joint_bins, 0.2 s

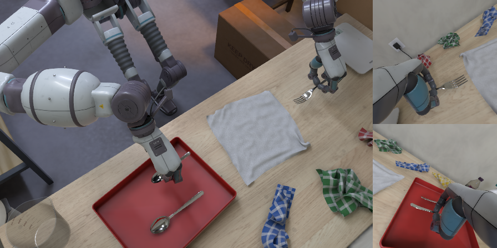R joints 136 66 -94 116 65 -72 58, 755 -315 926, 0 0 -100, 100 -8 1, 0, tips 24 46 133, 28 67 135, 9 55 78. L joints 130 60 -89 111 63 -72 57, 790 272 911, 0 0 -100, -100 -4 0, 0, tips 24 -47 133, 28 -67 135, 9 -56 79. Torso joints 279. Base. Camera 1067 -472 1790, -41 29 -87, 58 81 0

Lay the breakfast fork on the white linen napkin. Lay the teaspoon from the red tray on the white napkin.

127 121 130 130 125 121 140 0 128 128 128 128 128 128 128 128 128 128 131 129 128 129 129 124 0 128 128 128 128 128 128 128 128 128 128 128 128 128
